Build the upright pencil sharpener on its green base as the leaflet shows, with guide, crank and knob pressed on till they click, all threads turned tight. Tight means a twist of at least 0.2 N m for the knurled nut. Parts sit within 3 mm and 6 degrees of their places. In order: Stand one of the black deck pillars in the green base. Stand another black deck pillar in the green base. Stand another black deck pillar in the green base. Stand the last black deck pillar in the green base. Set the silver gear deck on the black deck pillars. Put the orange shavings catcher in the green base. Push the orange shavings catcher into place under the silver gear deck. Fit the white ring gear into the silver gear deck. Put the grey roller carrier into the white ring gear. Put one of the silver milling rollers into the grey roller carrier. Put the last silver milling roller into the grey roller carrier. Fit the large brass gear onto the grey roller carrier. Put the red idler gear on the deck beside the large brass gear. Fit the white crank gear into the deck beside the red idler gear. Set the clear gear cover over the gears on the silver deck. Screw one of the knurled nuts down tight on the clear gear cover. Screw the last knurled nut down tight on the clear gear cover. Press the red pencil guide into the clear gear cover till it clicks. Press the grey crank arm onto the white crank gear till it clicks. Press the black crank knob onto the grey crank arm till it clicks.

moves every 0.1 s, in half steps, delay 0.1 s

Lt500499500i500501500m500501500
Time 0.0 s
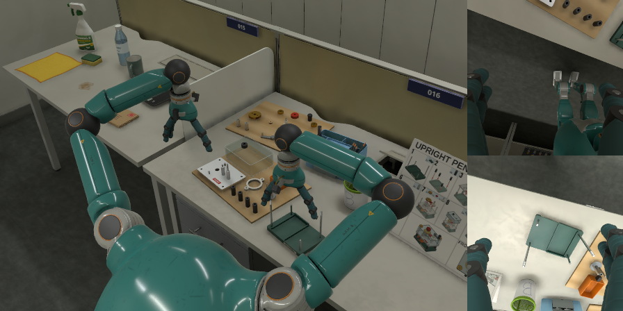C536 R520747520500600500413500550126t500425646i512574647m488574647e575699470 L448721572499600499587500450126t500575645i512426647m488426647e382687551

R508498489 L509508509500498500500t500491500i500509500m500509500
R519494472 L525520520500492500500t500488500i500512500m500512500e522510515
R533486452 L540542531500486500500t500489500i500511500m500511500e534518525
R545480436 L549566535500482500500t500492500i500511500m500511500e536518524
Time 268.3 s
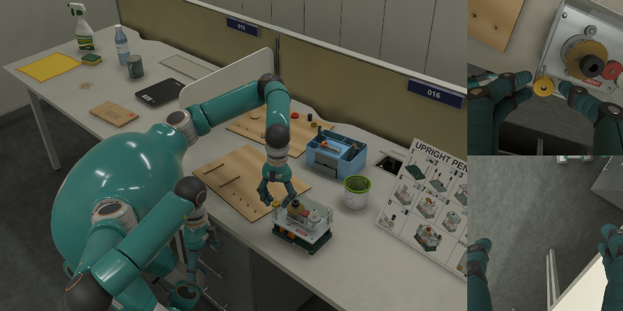C536 R462743468500600500529500596126t500425646i512574647m488574647e412704416 L513765549497600495594502466031t500525645i512477646m488477647e515709626

L498498501501390502500
L498500501501388502500
L498500501500388500500e493478498
L498500501500392500500
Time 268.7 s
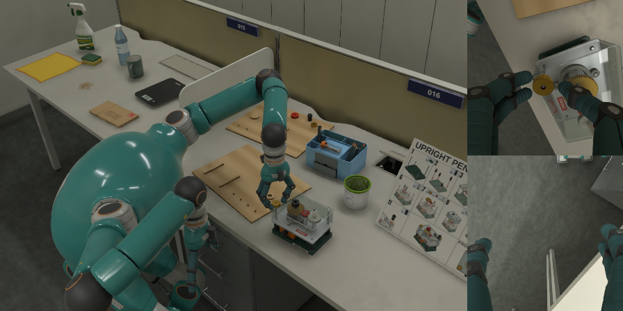C536 R462743468500600500528500596126t500425646i512574647m488574647e412704416 L513765549500600495593502537031t500525645i512477646m488477647e514705627

L498498501501402502500
L498500501499416502500
L500500500500450500500
L500500500500482500500
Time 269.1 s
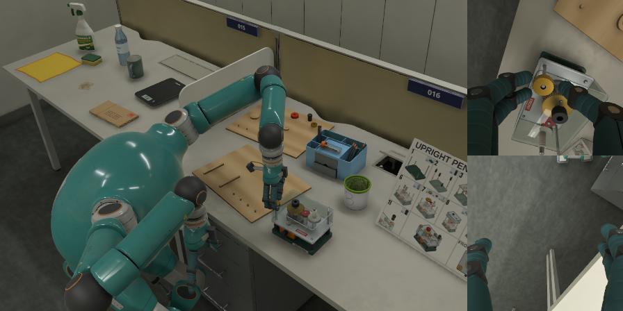C536 R462743468500600500529500596126t500425646i512574647m488574647e412704416 L513765549504600497534502594031t500525645i512477646m488477647e513702625

hold
hold
Lt500496500i500503500m500504500
Lt500495500i500504500m500505500
Lt500495500m500505500
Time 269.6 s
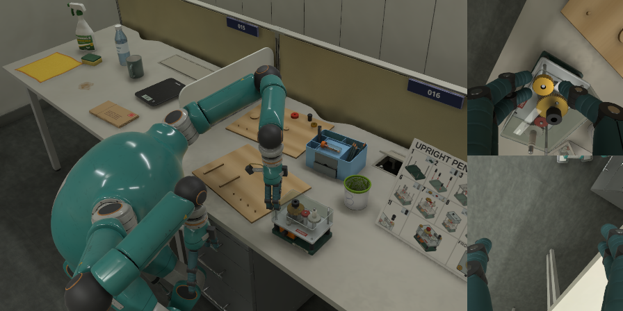C536 R462743468500600500528500596126t500425646i512574647m488574647e412704416 L513765549504600497527502596030t500524645i512477646m488477647e513702625

Lt500495500i500504501m500505500
Lt500495500i500504501m500505500
Lt500495500i500504500m500501500
Lt500500499i500506500
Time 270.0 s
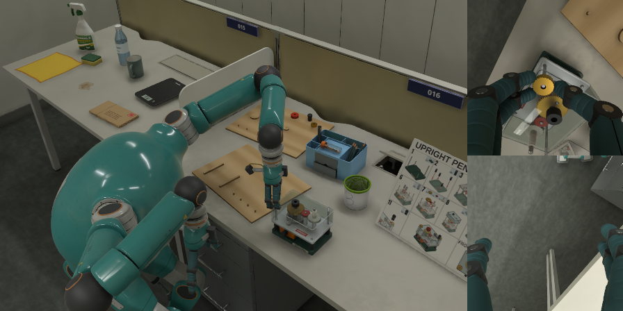C536 R462743468500600500528500596126t500425646i512574647m488574647e412704416 L513765549504600497527502596019t500518646i512482647m488482647e513702625

Lt500496499i500503499m500504499
Lt500490496i500507497m500509497
Lt500488495i500508496m500510496
hold
Lt500489496i500508497m500509497
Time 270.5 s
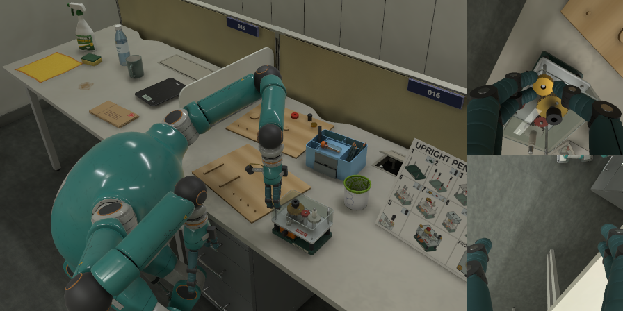C536 R462743468500600500528500596126t500425646i512574647m488574647e412704416 L513765549504600497527502596016t500517645i512484646m488483646e513702625

L500498500500506500500
L500498500500536500500t500489496i500509497e499498502
L500500500500568500500
L502500499499592498500t500488496m500510497
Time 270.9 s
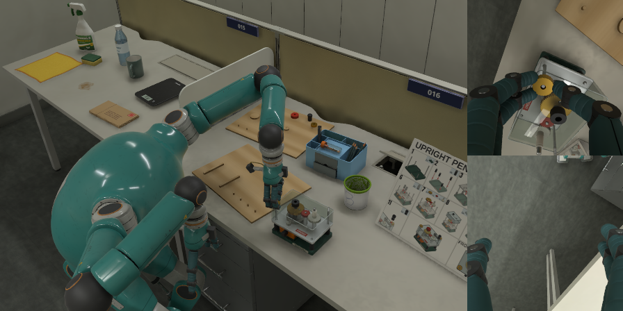C536 R462743468500600500528500596126t500425646i512574647m488574647e412704416 L513765549504600497544502590016t500517645i512484646m488483647e512702626

L502498499499606498500
L500500500499612498500t500487495i500510497m500511497
L499500498499612498500t500485494i500511496m500512496e504512499
L499500498501612498500m500513495
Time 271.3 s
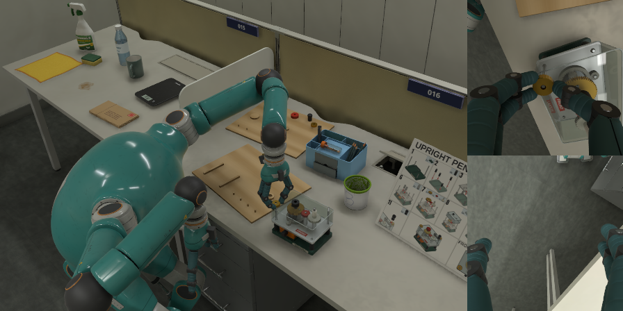C536 R462743468500600500528500596126t500425646i512574647m488574647e412704416 L513765549500600494595502533016t500517645i512484646m488484647e514706627

L499500498501612498500
L500500500500612500500
L500500500500612500500
L498500501499612498500e505510488
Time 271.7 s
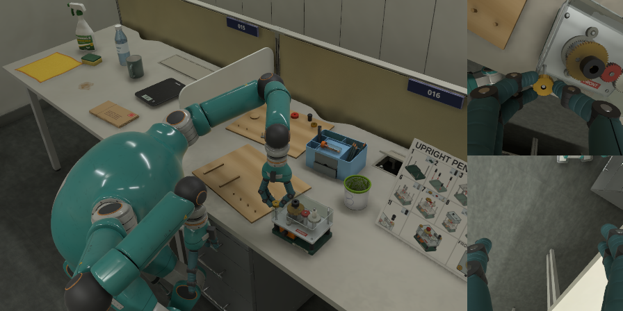C536 R462743468500600500528500596126t500425646i512574647m488574647e412704416 L513765548496600496588502452015t500517645i512484646m488484646e515709626

L498500501499612498500
L498500501501612498500
L498500501501612498500
L498500501499612498500e505510488
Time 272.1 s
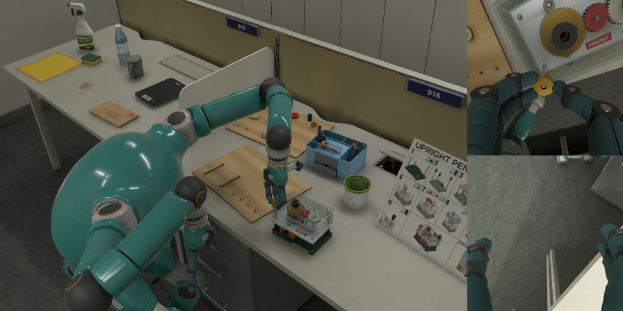C536 R462743468500600500529500596126t500425646i512574647m488574647e412704416 L513765548495600500523501403015t500517646i512485646m488484646e516712623

L498500501499612498500
L499500502499612498500
L499500502500612500500m500511496
L499500502502612499500e503506495
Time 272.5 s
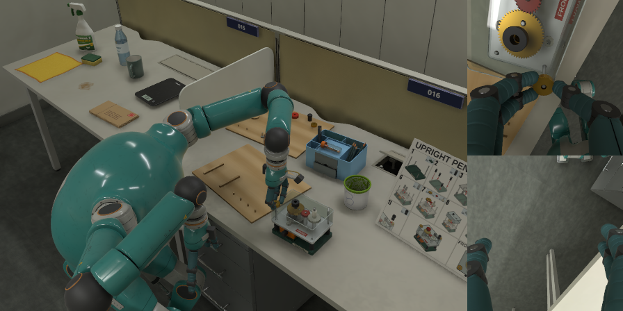C536 R462743468500600500528500596126t500425646i512574647m488574647e412704416 L512765548496600503452501412015t500517646i512484646m488484646e518715621

L499500502499612498500
L499500502499612498500
L501500502499612498500
L501500502499612498500e501506502
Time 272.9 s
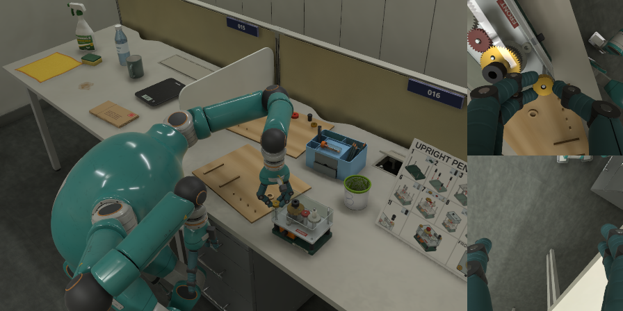C536 R462743468500600500529500596126t500425646i512574647m488574647e412704416 L512765549500600505401501488015t500517646i512484646m488484646e518717619

L501500502499612498500
L501500502499612498500
L501500502499612498500
L501500502502612499500
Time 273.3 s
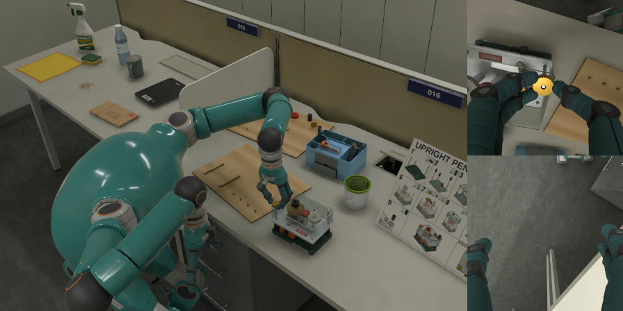C536 R462743468500600500528500596126t500425646i512574647m488574647e412704416 L512765549504600502424502565015t500517645i512484646m488484646e518719620

L501498502501610498500e499506511
L500500500499602498500
L500500500500586500500
L500500500500550500500
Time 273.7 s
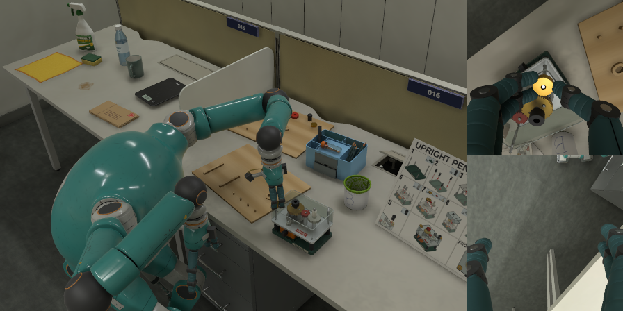C536 R462743468500600500528500596126t500425646i512574647m488574647e412704416 L513765549505600499492502600015t500517645i512484646m488484646e518722622

hold
L500498500500502500500
hold
hold
Lt500488495i500508497m500509497
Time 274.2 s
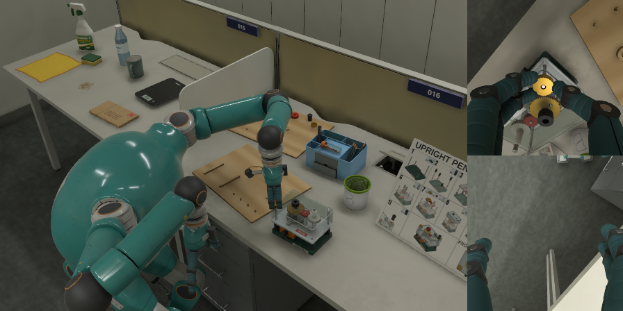C536 R462743468500600500528500596126t500425646i512574647m488574647e412704416 L513765549505600498506501600015t500516645i512484646m488484646e518723623

Lt500496498i500503499m500503499
Lt500501500i500499500m500499500
Lt500502500i500498500m500498500
Lt500503500i500497500m500497500
Lt500504500i500496500m500496500
Lt500506500i500494500m500494500
Lt500504500i500496500m500496500
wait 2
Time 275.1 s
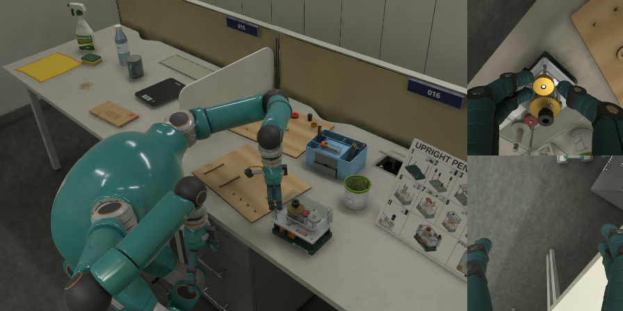C536 R462743468500600500528500596126t500425646i512574647m488574647e412704416 L513765549505600498506501600030t500524646i512477647m488477647e518723623

L500500500500494500500
L500502500500466500500
L498502499500432500500
L498500499501408502500e500484494
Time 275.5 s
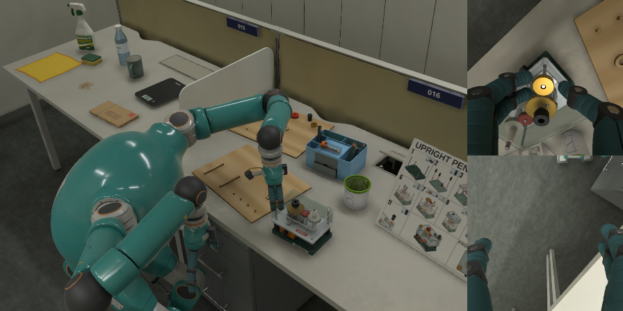C536 R462743468500600500528500596126t500425646i512574647m488574647e412704416 L513765549505600499489501599031t500524646i512477647m488476647e518723622

L499500498501394502500
L499498498501390502500
L498500499501388502500
L500500500500388500500e501488496
